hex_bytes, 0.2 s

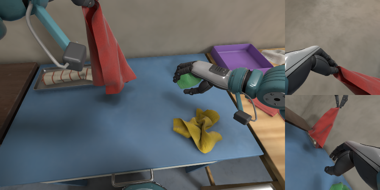R 129 331 277, -39 88 28, -63 -47 61, 34, tips 15 23 124, 21 71 125, 4 72 125. L -97 96 305, -7 67 74, -44 65 -62, 0, tips 14 -36 126, 21 -50 126, 4 -51 126. Base. Head -6 54. Camera 1262, 0 81 58, 100 0 0

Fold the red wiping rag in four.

800800800800800800A63800800800800800800800800800800800800800800800FFF800800800800800800800800800800800800800800
